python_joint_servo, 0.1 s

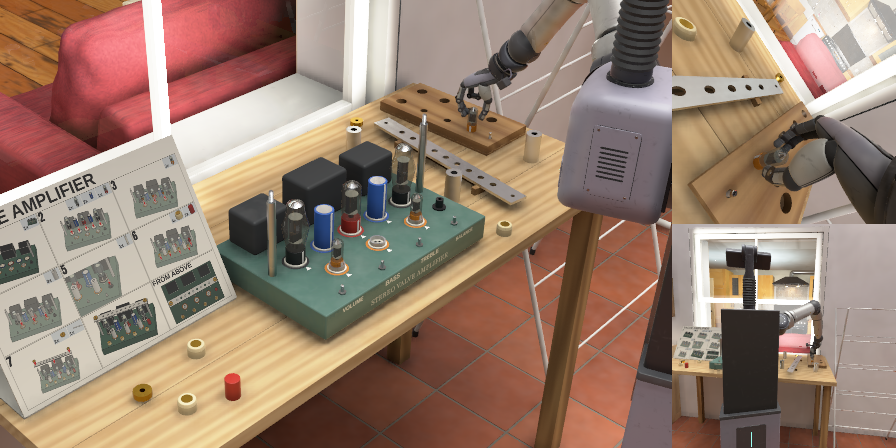R joints 144 57 -30 86 57 -14 -107, 418 -527 67, 0 0 -100, 98 -17 0, 26, tips 13 18 104, 20 57 105, 5 57 105, -8 34 55. Torso joints 816. Base. Camera -93 1473 1080, 32 -78 -54, -92 -39 2
arm.servo_j([2.510, 0.989, -0.524, 1.505, 0.990, -0.252, -1.869])
arm.gripper.move(0.026)
arm.move_thumb(0.013, 0.018, 0.104)
arm.move_index(0.020, 0.057, 0.105)
arm.move_middle(0.005, 0.057, 0.105)
arm.move_ring(-0.008, 0.034, 0.055)
torso.move(0.816)
base.move(0.000, 0.000, 0.000)

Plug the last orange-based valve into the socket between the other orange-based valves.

arm.servo_j([2.506, 0.997, -0.516, 1.501, 0.988, -0.248, -1.874])
arm.gripper.move(0.018)
arm.move_thumb(0.013, 0.022, 0.104)
arm.move_index(0.020, 0.052, 0.105)
arm.move_middle(0.005, 0.052, 0.105)
